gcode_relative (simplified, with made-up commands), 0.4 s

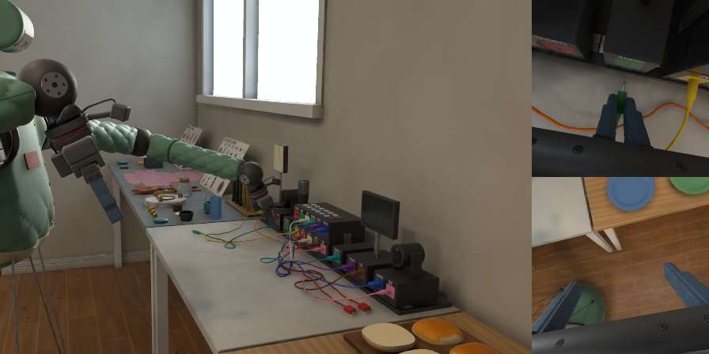R 394 -524 352, 41 8 -91, 20 -98 0, 110. L 845 427 56, 41 8 -91, 20 -98 0, 10. Base. Camera 498 -1392 549, 17 97 -17, 99 -17 2

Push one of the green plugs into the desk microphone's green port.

T1 G91 G1 X0.5 Y0.0 Z-0.2
T2 G91 G1 X24.3 Y4.5 Z-0.2 A0.0 B0.0 C0.0 S0.3
